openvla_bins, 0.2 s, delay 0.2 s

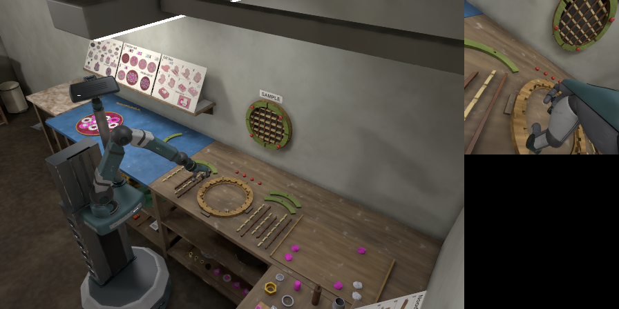R -179 151 1990, 1 81 59, 89 -27 36, 30, tips 16 16 107, 16 78 108, 6 43 74. Base. Camera 1393, -1 -81 -59

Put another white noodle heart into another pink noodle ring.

128 128 128 128 128 128 80 128 128 128 128 128 128 128 128 128 176 128 129
